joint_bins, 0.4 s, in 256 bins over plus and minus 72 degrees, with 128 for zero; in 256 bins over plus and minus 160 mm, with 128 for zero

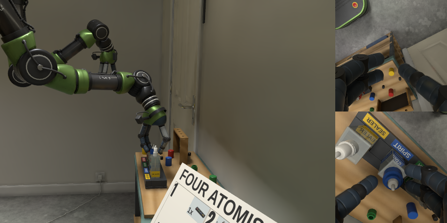R joints -27 21 66 -40 -75 -102, 591 -40 943, 2 0 -100, -72 69 -2, 33, tips 0 -25 145, 12 25 146, -12 25 147. L joints 11 -3 132 -27 -96 -147, 424 341 1141, 0 0 -100, 58 82 0, 17, tips 0 18 145, 12 -17 147, -12 -16 146. Torso joints 816. Base. Camera 466 -1089 1251, 16 97 -16, 99 -15 3

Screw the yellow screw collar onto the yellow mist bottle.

129 127 140 130 121 118 68 128 128 128 128 128 128 128 128 128 128 128 128 128 128 128 35 128 128 128 128 128 128 128 128 128 128 128 128 128
